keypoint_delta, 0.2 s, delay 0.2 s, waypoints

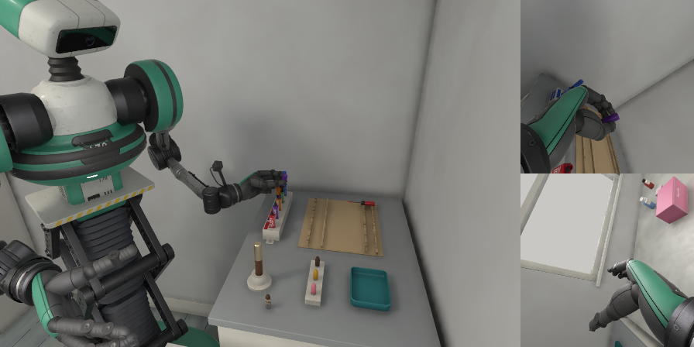R -186 308 327, 97 -17 15, 20 30 -93, 96, tips 15 -12 123, 21 106 124, 4 106 125, -13 107 122, -28 104 102. L 49 446 915, 98 -4 -17, -17 1 -99, 10, tips 15 -33 124, 24 -58 125, 7 -59 125, -10 -43 56, -22 -42 51. Base. Camera 610, -2 42 91, 100 4 0

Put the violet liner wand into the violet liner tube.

R501500500 L484519509493459501491459481t502482494i497508498m499508497r499501500l501501500 B500500499
